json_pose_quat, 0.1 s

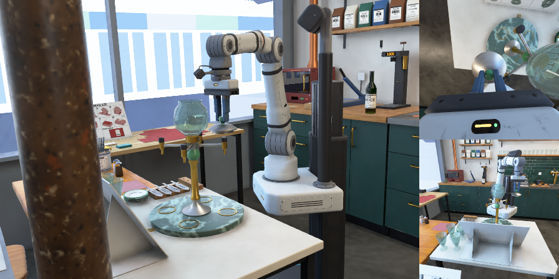R 353 370 385, 0 0 -100, 64 -77 0, 21. Base. Camera 495 1560 557, -8 -98 -20, -99 9 -5
{"arm": {"position": [0.353, 0.370, 0.385], "rotation": [0.001, 0.940, 0.341, 0.002], "gripper": 0.021}, "base": [0.000, 0.000, 0.000]}

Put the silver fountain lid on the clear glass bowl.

{"arm": {"position": [0.367, 0.350, 0.443], "rotation": [0.001, 0.944, 0.329, 0.002], "gripper": 0.001}}
